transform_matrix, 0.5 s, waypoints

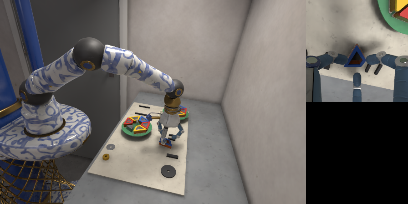R 591 110 42, 0 0 -100, 21 98 0, 42, tips 0 -29 133, 25 14 132, -25 15 133. Base. Camera 624 -524 561, -15 87 -47, 97 21 8
matrix: -0.978 0.207 -0.003 0.591 0.207 0.978 0.002 0.110 0.003 0.002 -1.000 0.042; gripper: 0.042; thumb: 0.000 -0.029 0.133; index: 0.025 0.014 0.132; middle: -0.025 0.015 0.133
base: 0.000 0.000 0.000

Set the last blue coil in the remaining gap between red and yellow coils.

matrix: -0.977 0.215 0.004 0.592 0.215 0.977 0.000 0.110 -0.004 0.001 -1.000 0.024
